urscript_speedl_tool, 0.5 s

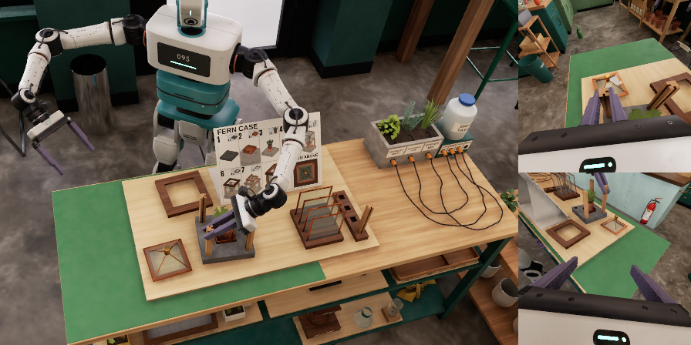R -486 1399 1233, 66 62 -42, -53 0 -85, 128. L -16 1426 980, -78 60 -17, -22 0 98, 19. Base. Camera 1600, 8 75 66, 99 -11 0

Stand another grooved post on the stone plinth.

speedl(in_tool([0.000, 0.000, 0.000, 0.00, 0.00, 0.00]), a=5) # right
rq_move(1) # right
speedl(in_tool([-0.016, 0.000, 0.012, 0.00, 0.00, 0.00]), a=5) # left
rq_move(255) # left
set_base([0.000, 0.000, 0.000])
